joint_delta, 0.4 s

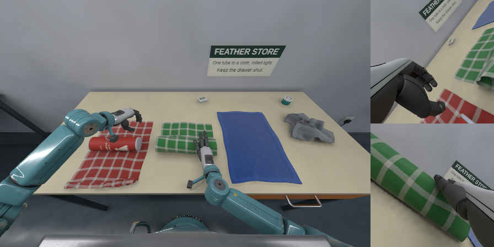R joints 11 24 -58 109 -51 -59 85, 441 -77 805, 55 11 -83, 84 -7 54, 29, tips 55 104 74, 27 143 97, 4 153 102. L joints 26 46 -23 115 42 -57 12, 522 235 928, 24 -11 -97, -88 40 -26, 34, tips 15 -22 124, 21 -72 125, 4 -72 126. Torso joints 319. Base. Head 0 49. Camera 142 0 1372, 66 0 -75, 0 -100 0

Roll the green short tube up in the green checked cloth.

R530487514467530519488501t500499501i500499501m500500500 L500500500499500500500501t500500500i500500500m500500500
